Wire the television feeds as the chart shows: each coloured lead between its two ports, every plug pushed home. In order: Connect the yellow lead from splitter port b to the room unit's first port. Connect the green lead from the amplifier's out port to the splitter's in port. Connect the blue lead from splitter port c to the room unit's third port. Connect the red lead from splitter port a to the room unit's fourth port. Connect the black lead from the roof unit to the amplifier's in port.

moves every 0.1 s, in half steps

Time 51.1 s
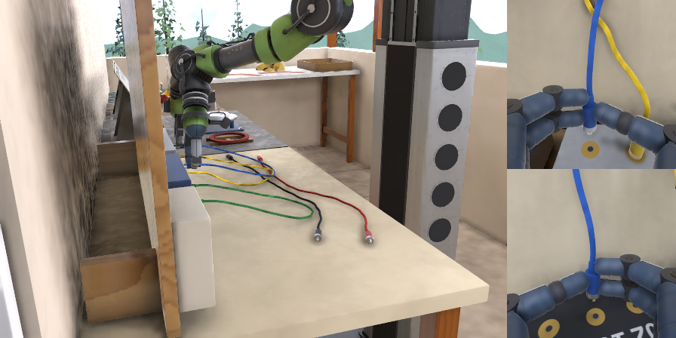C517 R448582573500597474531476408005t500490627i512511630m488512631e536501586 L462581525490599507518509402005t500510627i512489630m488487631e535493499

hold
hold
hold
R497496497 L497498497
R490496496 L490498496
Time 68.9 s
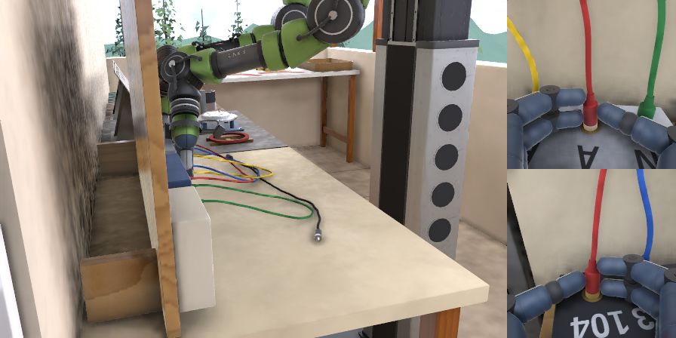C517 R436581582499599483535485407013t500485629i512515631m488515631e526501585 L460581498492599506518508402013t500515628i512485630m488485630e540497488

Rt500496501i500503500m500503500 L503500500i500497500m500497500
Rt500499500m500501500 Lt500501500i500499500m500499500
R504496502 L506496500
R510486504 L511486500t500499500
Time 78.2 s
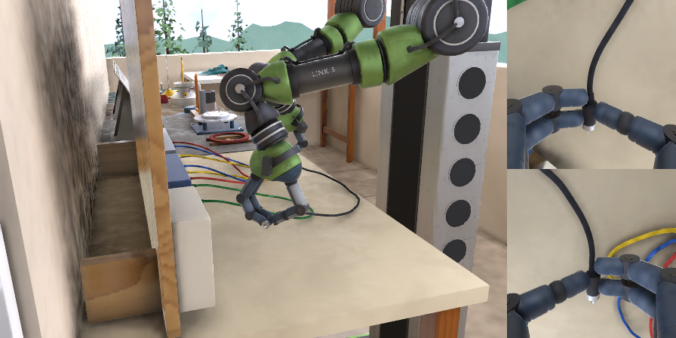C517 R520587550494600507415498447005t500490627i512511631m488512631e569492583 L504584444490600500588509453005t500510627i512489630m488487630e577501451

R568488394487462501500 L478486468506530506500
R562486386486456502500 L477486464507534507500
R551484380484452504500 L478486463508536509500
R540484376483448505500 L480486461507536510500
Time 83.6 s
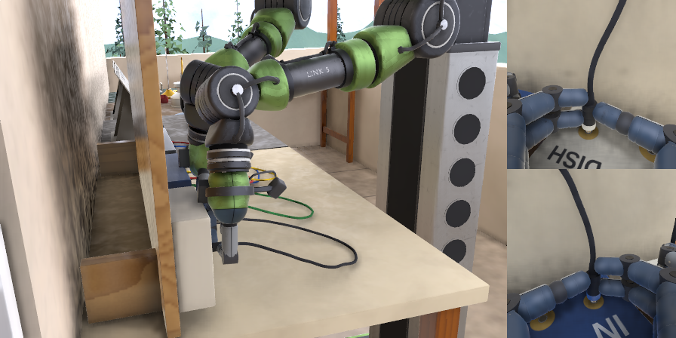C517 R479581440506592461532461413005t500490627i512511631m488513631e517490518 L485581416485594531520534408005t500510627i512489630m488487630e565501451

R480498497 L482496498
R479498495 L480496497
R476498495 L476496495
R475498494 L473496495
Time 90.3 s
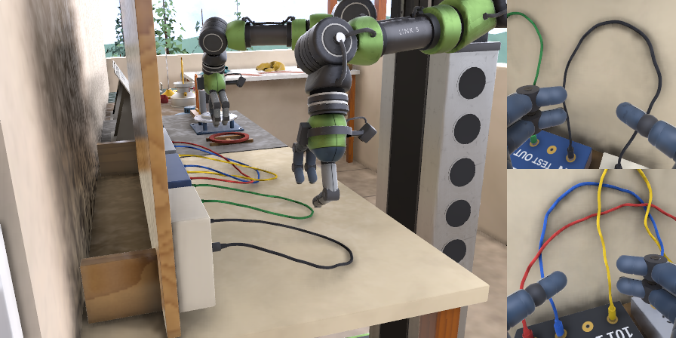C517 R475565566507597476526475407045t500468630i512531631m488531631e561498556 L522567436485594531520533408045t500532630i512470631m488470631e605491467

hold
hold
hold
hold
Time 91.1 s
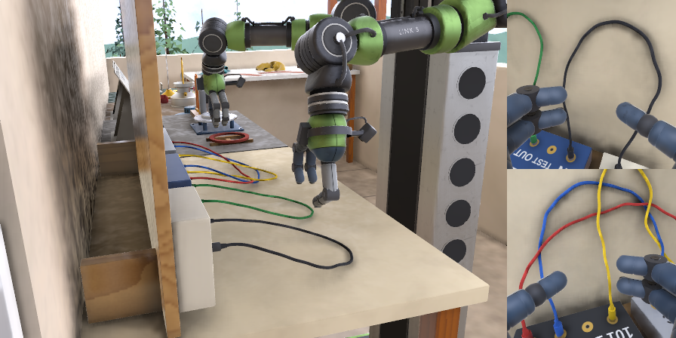C517 R475565565507597476526475407045t500468630i512531631m488531631e561498556 L522567436485594531520533408045t500532630i512470631m488470631e605491467

done
